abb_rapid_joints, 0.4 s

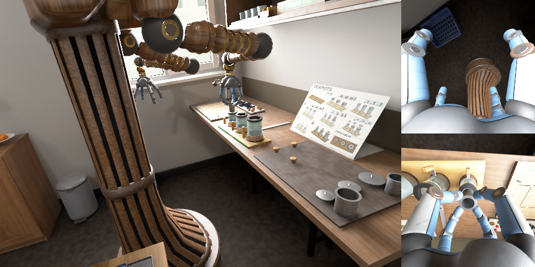R joints 1 79 -96 76 81 -82 42, 665 180 174, 0 0 -100, 83 56 0, 41, tips 0 -31 178, 30 -1 178, 0 30 178, -30 -1 178. L joints 8 68 92 122 -69 -100 56, 267 687 209, 0 0 -100, 100 7 0, 195, tips 0 110 179, 110 0 179, 0 -110 179, -110 0 179. Torso joints 392. Base. Camera -200 -908 570, 45 80 -39, 84 -52 -12
T_ROB_R: MoveAbsJ [1.1,79.4,-95.6,75.8,80.8,-81.9,42.0], vmax, fine, tool0;
T_ROB_R: g_MoveTo 41.2;
T_ROB_R: Set_thumb [0.0,-30.6,178.3];
T_ROB_R: Set_index [30.2,-0.7,178.1];
T_ROB_R: Set_middle [0.1,30.2,178.0];
T_ROB_R: Set_ring [-30.3,-0.7,178.1];
T_ROB_L: MoveAbsJ [7.8,67.6,92.1,121.7,-69.3,-99.8,56.2], vmax, fine, tool0;
T_ROB_L: g_MoveTo 195.4;
T_ROB_L: Set_thumb [0.0,109.7,178.8];
T_ROB_L: Set_index [109.8,0.0,178.8];
T_ROB_L: Set_middle [0.0,-109.8,178.8];
T_ROB_L: Set_ring [-109.8,0.0,178.8];
Set_torso [391.9];
Set_base [0.0,0.0,0.0];

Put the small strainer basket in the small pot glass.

T_ROB_R: MoveAbsJ [1.0,78.6,-95.9,75.4,80.1,-81.4,41.8], vmax, fine, tool0;
T_ROB_R: g_MoveTo 26.3;
T_ROB_R: Set_thumb [0.0,-26.1,176.3];
T_ROB_R: Set_index [21.4,-1.0,174.2];
T_ROB_R: Set_middle [0.7,23.4,175.1];
T_ROB_R: Set_ring [-22.2,-0.2,174.9];
Set_base [0.0,0.1,0.0];
